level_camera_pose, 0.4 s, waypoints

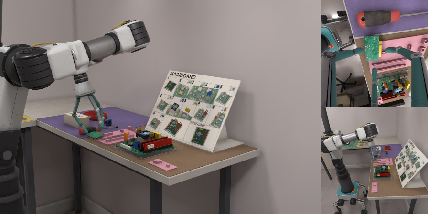R -272 463 1715, 27 96 -8, 96 -26 8, 70, tips 0 -41 200, 36 21 200, -36 21 200. Base. Camera 510, 0 21 98, 100 0 0
R432616679527596492596474508070t500500500i500500500m500500500 B500500500

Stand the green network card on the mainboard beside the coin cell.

R432622679527596492596473508070
